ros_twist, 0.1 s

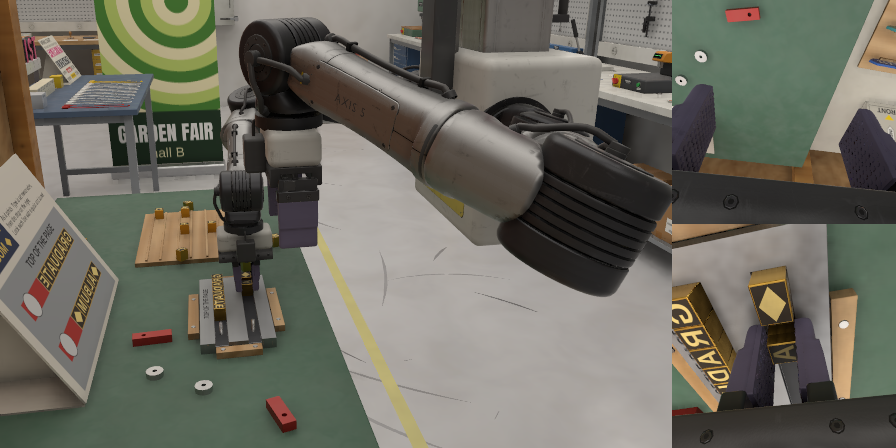R 410 -114 38, 0 0 -100, -100 0 0, 19. L 380 330 310, 0 0 -100, 0 100 0, 94. Base. Camera 464 1016 551, -18 -92 -34, -98 19 0

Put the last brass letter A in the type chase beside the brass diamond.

right_twist: {linear: {x: 0.000, y: 0.000, z: 0.000}, angular: {x: 0.00, y: 0.00, z: 0.00}}
right_gripper: {position: 0.033}
left_twist: {linear: {x: 0.000, y: 0.000, z: 0.000}, angular: {x: 0.00, y: 0.00, z: 0.00}}
left_gripper: {position: 0.094}
cmd_vel: {linear: {x: 0.000, y: 0.000}, angular: {z: 0.00}}
